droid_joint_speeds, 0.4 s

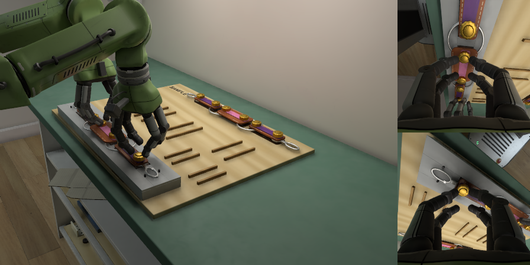R joints -7 -38 31 112 140 123 22, 321 -154 71, 10 6 -99, -55 84 0, 17, tips 18 -16 147, 18 17 147, -18 16 146, -18 -17 146. L joints -29 -29 30 107 146 125 -8, 310 21 73, 2 -21 -98, 100 7 0, 17, tips 18 16 147, 18 -17 146, -18 -17 146, -18 17 146. Torso joints 792. Base. Camera -7 -791 442, 54 72 -43, 81 -59 2

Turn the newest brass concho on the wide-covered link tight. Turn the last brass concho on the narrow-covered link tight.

[0.03, -0.02, 0.05, -0.04, 0.02, 0.04, -0.47, 0.95, 0.000, 0.013, -0.001, 0.000, 0.002, -0.002, 0.000, -0.019, -0.002, 0.000, 0.016, -0.002, -0.04, 0.00, -0.06, 0.07, -0.01, -0.10, 0.51, 1.00, 0.000, -0.014, 0.000, 0.000, 0.014, 0.000, 0.000, 0.014, 0.000, 0.000, -0.013, 0.000, 0.000, 0.000, 0.000, 0.000]
